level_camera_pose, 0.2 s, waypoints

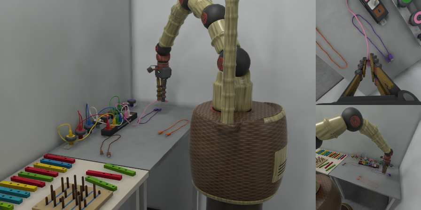R 23 626 2304, -2 100 0, -49 -1 87, 11. Base. Camera 734, 0 28 96, 100 0 0
R506657826498600500451499587011 B500500500

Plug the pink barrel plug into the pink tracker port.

R501649829475596491464500593000
